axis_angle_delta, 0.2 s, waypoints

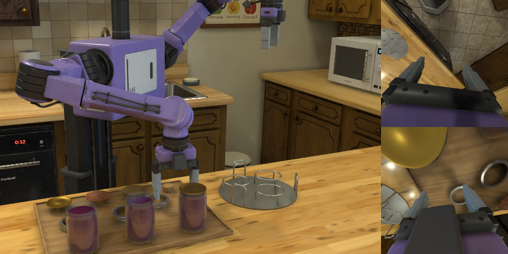R 450 -350 974, 0 0 -100, -72 -70 0, 88. L 498 247 1301, 0 0 -100, 0 100 0, 94. Camera 969 -1311 1471, -43 86 -28, 89 45 1

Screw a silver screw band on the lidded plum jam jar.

right position: -1.6 -0.2 0.0; rotation: -0.22 -0.47 -0.85 0.4
left position: 0.0 0.0 0.0; rotation: -0.03 -0.01 1.00 0.3
